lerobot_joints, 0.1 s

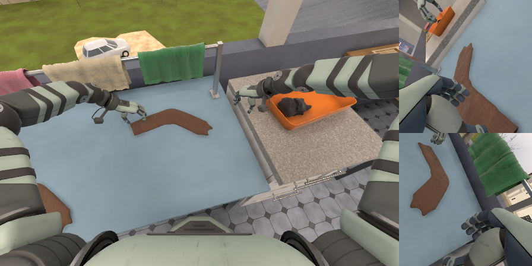R joints 128 27 21 95 2 -15 -60, 573 -173 971, 0 0 -100, 71 70 0, 52, tips 13 7 104, 17 71 105, 3 72 105, -10 73 102. L joints 105 42 38 69 15 -45 -111, 566 279 890, 1 0 -100, -28 96 0, 52, tips 12 -7 104, 18 -71 105, 3 -72 105, -10 -72 102. Torso joints 758. Base. Head 0 57. Camera 125 0 1477, 54 0 -84, 0 -100 0
{"right_j1.pos": 128.3, "right_j2.pos": 27.2, "right_j3.pos": 20.7, "right_j4.pos": 94.6, "right_j5.pos": 1.9, "right_j6.pos": -14.9, "right_j7.pos": -59.8, "right_grip.pos": 64, "right_thumb_x.pos": 12.7, "right_thumb_y.pos": 7.5, "right_thumb_z.pos": 104.4, "right_index_x.pos": 17.5, "right_index_y.pos": 71.3, "right_index_z.pos": 105.5, "right_middle_x.pos": 3.4, "right_middle_y.pos": 72.0, "right_middle_z.pos": 105.4, "right_ring_x.pos": -10.3, "right_ring_y.pos": 72.8, "right_ring_z.pos": 101.8, "left_j1.pos": 105.0, "left_j2.pos": 41.6, "left_j3.pos": 37.8, "left_j4.pos": 68.7, "left_j5.pos": 14.6, "left_j6.pos": -45.1, "left_j7.pos": -110.9, "left_grip.pos": 64, "left_thumb_x.pos": 12.3, "left_thumb_y.pos": -7.1, "left_thumb_z.pos": 104.0, "left_index_x.pos": 17.8, "left_index_y.pos": -71.5, "left_index_z.pos": 105.0, "left_middle_x.pos": 3.4, "left_middle_y.pos": -71.5, "left_middle_z.pos": 104.9, "left_ring_x.pos": -10.2, "left_ring_y.pos": -71.9, "left_ring_z.pos": 102.0, "t1.pos": 757.8, "forward.pos": 0.0, "left.pos": 0.0, "turn_left.pos": 0.0, "pan.pos": 0.0, "tilt.pos": 57.3}

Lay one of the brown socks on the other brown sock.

{"right_j1.pos": 124.2, "right_j2.pos": 22.0, "right_j3.pos": 23.9, "right_j4.pos": 92.3, "right_j5.pos": 0.4, "right_j6.pos": -14.3, "right_j7.pos": -59.0, "right_grip.pos": 64, "right_thumb_x.pos": 12.8, "right_thumb_y.pos": 6.3, "right_thumb_z.pos": 104.5, "right_index_x.pos": 17.5, "right_index_y.pos": 71.4, "right_index_z.pos": 105.4, "right_middle_x.pos": 3.2, "right_middle_y.pos": 72.6, "right_middle_z.pos": 105.4, "right_ring_x.pos": -10.4, "right_ring_y.pos": 72.6, "right_ring_z.pos": 101.8, "left_j1.pos": 102.7, "left_j2.pos": 41.2, "left_j3.pos": 38.8, "left_j4.pos": 66.9, "left_j5.pos": 13.5, "left_j6.pos": -43.8, "left_j7.pos": -109.7, "left_grip.pos": 64, "left_thumb_x.pos": 12.3, "left_thumb_y.pos": -7.3, "left_thumb_z.pos": 104.0, "left_index_x.pos": 17.8, "left_index_y.pos": -71.3, "left_index_z.pos": 105.0, "left_middle_x.pos": 3.3, "left_middle_y.pos": -71.4, "left_middle_z.pos": 104.8, "left_ring_x.pos": -10.3, "left_ring_y.pos": -71.7, "left_ring_z.pos": 102.0, "t1.pos": 757.8, "forward.pos": -0.1, "left.pos": -0.1, "turn_left.pos": 0.0, "pan.pos": 0.0, "tilt.pos": 57.3}
